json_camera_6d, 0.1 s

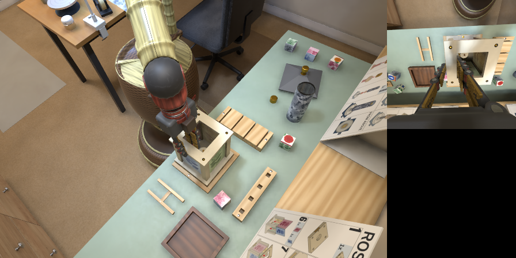R -16 50 744, 16 55 82, 65 -68 34, 29. Camera 848, -9 -51 -86
{"arm": {"position": [-0.016, 0.050, 0.744], "rotation": [-0.746, -0.478, 0.464, 0.647, -0.684, 0.337], "gripper": 0.029}}

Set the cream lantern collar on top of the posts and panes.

{"arm": {"position": [-0.016, 0.051, 0.746], "rotation": [-0.746, -0.478, 0.463, 0.647, -0.684, 0.336], "gripper": 0.039}}
